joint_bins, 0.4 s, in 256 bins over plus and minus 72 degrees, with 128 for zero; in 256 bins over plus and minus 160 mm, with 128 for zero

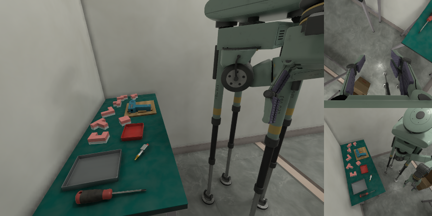R joints -111 99 52 128 71 95 -24, 520 237 279, 36 8 -93, 2 -100 -7, 67. Torso joints 605. Base. Camera 828 260 414, -57 -72 -41, -76 65 -7

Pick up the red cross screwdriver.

155 138 142 129 137 123 115 100 127 128 128 128
